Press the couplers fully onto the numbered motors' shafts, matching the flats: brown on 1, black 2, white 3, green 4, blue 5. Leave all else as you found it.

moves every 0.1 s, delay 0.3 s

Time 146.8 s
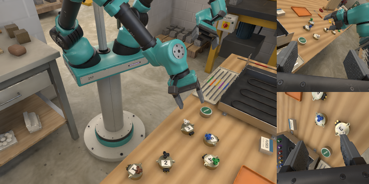C540 R550623381542582462414550512066 L578601460482519403408461509094

hold
hold
hold
hold
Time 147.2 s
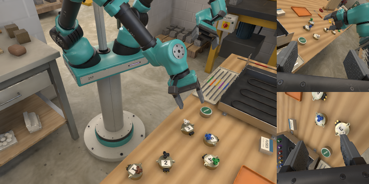C540 R550623381542583462414550512066 L578601460482519403408461509094

hold
hold
hold
hold
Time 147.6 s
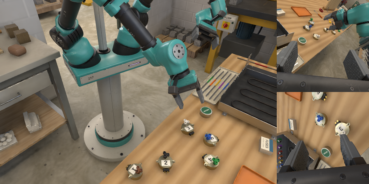C540 R550623381542583462414550512066 L578601460482519403408461509094

done
